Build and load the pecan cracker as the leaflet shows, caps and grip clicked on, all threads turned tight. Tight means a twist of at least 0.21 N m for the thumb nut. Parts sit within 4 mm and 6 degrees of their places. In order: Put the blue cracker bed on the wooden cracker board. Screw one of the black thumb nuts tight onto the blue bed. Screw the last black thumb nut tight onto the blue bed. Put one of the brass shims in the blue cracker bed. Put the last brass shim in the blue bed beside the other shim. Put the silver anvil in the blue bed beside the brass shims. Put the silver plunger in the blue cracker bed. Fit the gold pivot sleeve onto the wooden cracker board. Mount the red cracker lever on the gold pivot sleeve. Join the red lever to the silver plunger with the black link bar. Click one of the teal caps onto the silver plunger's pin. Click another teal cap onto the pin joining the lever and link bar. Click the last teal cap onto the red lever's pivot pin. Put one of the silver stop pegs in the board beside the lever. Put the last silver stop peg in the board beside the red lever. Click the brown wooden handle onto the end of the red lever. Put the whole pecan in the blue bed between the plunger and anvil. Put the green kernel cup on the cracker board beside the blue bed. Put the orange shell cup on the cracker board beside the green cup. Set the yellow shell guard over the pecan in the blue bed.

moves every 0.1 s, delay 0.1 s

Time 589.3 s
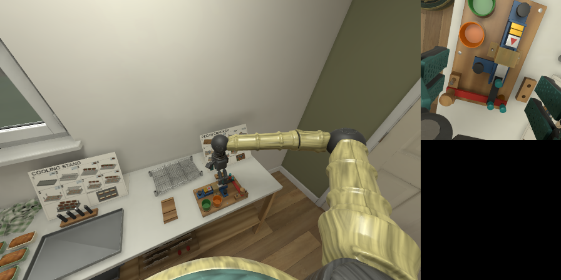C536 R508656382499600500459500591101e625578357

done
